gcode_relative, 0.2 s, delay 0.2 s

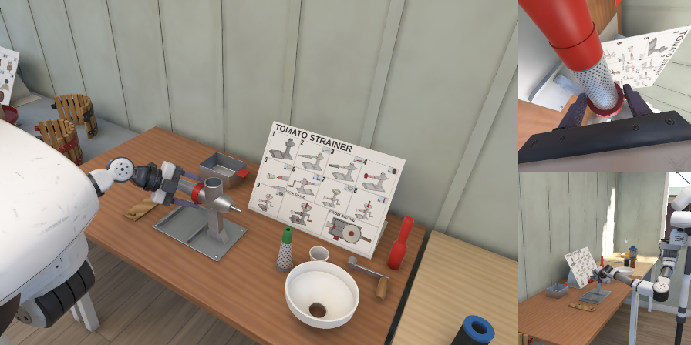R 728 114 149, 63 -62 -47, 59 -1 80, 65. Base. Camera 78 -457 814, 71 41 -57, 52 -85 4

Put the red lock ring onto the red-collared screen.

G91 G1 X-0.1 Y1.2 Z-0.2 A-0.1 B20.2 C-0.1 S65.4
